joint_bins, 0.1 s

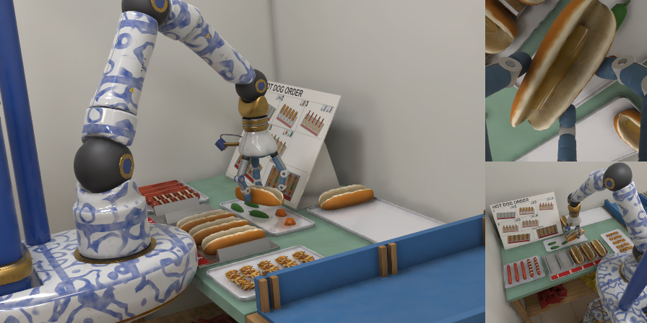R joints -39 28 -20 109 12 45 -3, 464 168 83, 1 -1 -100, 96 27 1, 60, tips 0 -43 147, 30 19 146, -30 19 146. Torso joints 547. Base. Camera -298 -1445 609, 40 89 -24, 90 -43 -9

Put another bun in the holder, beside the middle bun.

126 125 135 132 123 126 114 81 128 128 128 128 128 128 128 128 128 128 128 128 128
